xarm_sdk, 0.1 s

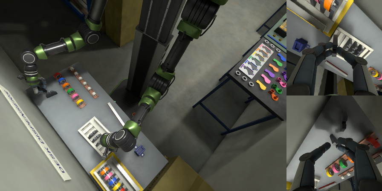R 589 -384 948, 1 1 -100, -85 -52 -1, 18, tips 0 -18 145, 12 17 146, -12 17 146. L 652 182 1015, 8 3 -100, 25 -97 -1, 7, tips 0 13 145, 12 -11 146, -12 -11 147. Base. Camera 740 271 1916, -45 -10 -89, -51 84 17
right.set_servo_cartesian([589.1, -384.3, 948.1, -179.2, 0.2, -58.5])
right.set_gripper_position(119)
right.move_thumb(0.0, -17.9, 145.4)
right.move_index(11.5, 16.6, 146.3)
right.move_middle(-11.5, 17.0, 146.4)
left.set_servo_cartesian([651.8, 181.6, 1014.9, -179.5, -4.6, 14.3])
left.set_gripper_position(48)
left.move_thumb(0.0, 13.0, 144.8)
left.move_index(11.5, -11.3, 146.4)
left.move_middle(-11.5, -10.9, 146.7)
base.move(0.0, 0.0, 0.0)

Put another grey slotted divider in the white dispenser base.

right.set_servo_cartesian([583.9, -432.0, 931.7, -179.6, -0.1, -64.2])
right.set_gripper_position(120)
right.move_thumb(0.0, -17.5, 145.3)
right.move_index(11.5, 16.1, 146.3)
right.move_middle(-11.5, 16.4, 146.3)
left.set_servo_cartesian([653.5, 151.9, 990.6, -179.8, -3.7, 2.8])
left.set_gripper_position(0)
left.move_thumb(0.0, 5.5, 142.0)
left.move_index(11.5, -5.6, 144.2)
left.move_middle(-11.5, -4.7, 144.6)
